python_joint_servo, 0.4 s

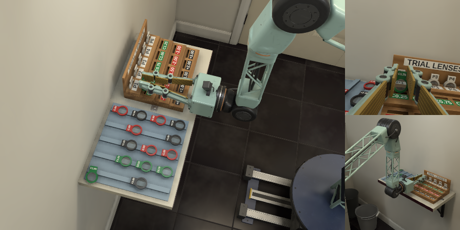R joints -6 63 121 6 -93 0, 978 55 80, 100 -1 -1, -1 -100 0, 22. Torso joints 170. Base. Camera 784 750 1146, 7 -48 -87, -97 -24 6
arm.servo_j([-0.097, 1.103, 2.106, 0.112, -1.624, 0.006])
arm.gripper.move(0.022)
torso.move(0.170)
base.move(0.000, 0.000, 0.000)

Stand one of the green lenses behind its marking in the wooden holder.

arm.servo_j([-0.099, 1.091, 2.123, 0.113, -1.586, 0.011])
arm.gripper.move(0.016)
base.move(0.000, 0.000, 0.001)
